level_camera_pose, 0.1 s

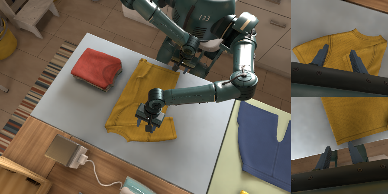R 196 914 518, -4 100 3, -91 -5 41, 44. L 21 895 215, -17 95 -28, -90 -3 43, 56. Base. Camera 978, 2 93 37, 100 -2 0
R549728380496600503409495541044 L505724304483595472410497543056 B500500500

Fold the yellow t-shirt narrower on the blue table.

R549729380 L513723302484595474410496543056
